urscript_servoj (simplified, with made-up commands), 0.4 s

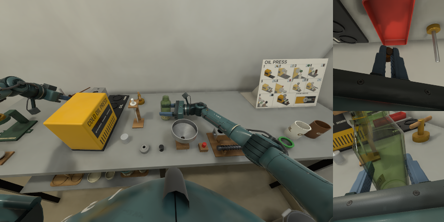R joints 54 14 -63 49 -41 52 -96, 586 53 61, 11 98 -17, 99 -12 0, 57. L joints 104 74 -120 66 -63 36 145, 577 579 128, 67 -5 -74, 22 97 13, 11. Torso joints 377. Base. Head 3 43. Camera 111 5 491, 73 4 -68, 6 -100 0
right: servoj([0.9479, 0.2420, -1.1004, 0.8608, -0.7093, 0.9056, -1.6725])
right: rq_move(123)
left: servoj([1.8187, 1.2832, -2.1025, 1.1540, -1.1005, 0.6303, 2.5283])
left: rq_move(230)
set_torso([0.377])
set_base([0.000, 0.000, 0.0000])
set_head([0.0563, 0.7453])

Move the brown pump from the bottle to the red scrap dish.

right: servoj([0.9426, 0.2354, -1.1044, 0.8413, -0.7153, 0.9113, -1.6854])
right: rq_move(146)
left: servoj([1.6521, 1.2441, -2.0648, 1.0501, -0.9062, 0.5476, 2.5286])
left: rq_move(255)
